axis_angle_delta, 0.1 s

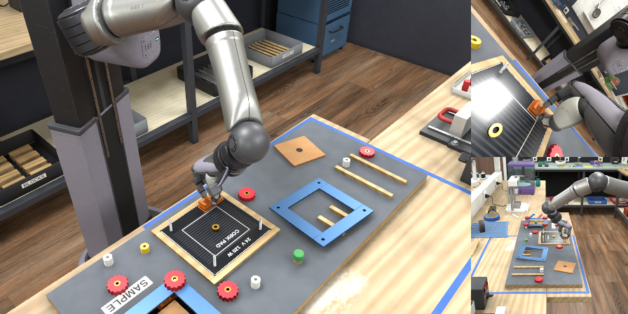R 407 -320 46, 0 1 -100, -92 40 0, 8, tips 13 24 104, 13 51 105, 5 38 53, -8 36 47. Camera 690 -921 660, -28 74 -61, 94 35 0

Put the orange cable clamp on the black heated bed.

position: 0.0 0.1 -0.2; gripper: 0.0; thumb: 0.1 1.5 -0.4; index: 0.3 -1.4 -0.5; middle: 0.0 0.0 0.0; ring: 0.0 0.0 0.0
